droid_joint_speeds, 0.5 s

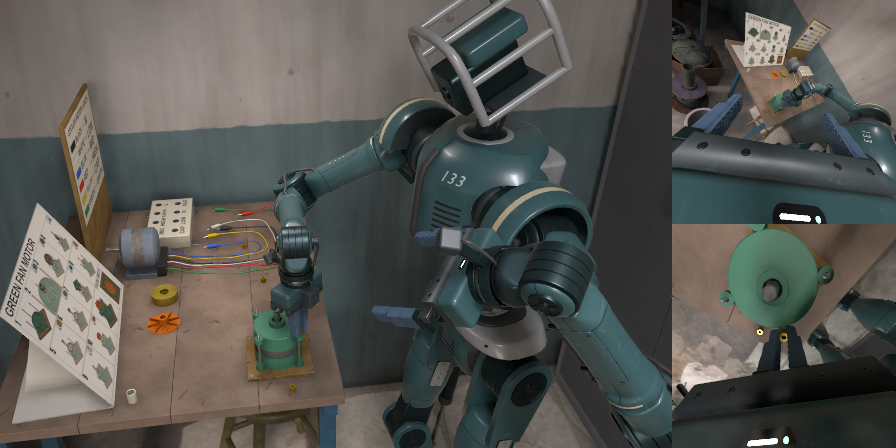R joints 56 26 -72 111 -118 101 132, 375 -63 109, 0 1 -100, -82 -58 0, 11. L joints 14 75 37 107 -47 90 -2, 346 343 505, 39 -81 -43, -72 -56 40, 110. Torso joints 496. Base. Camera 653 940 973, -29 -81 -51, -94 34 0

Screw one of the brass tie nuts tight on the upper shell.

[-0.05, -0.01, 0.06, 0.01, -0.04, 0.04, 0.43, 0.94, 0.00, 0.00, 0.00, 0.00, 0.00, 0.00, 0.00, 0.00, 0.000, 0.000, 0.000, 0.000]
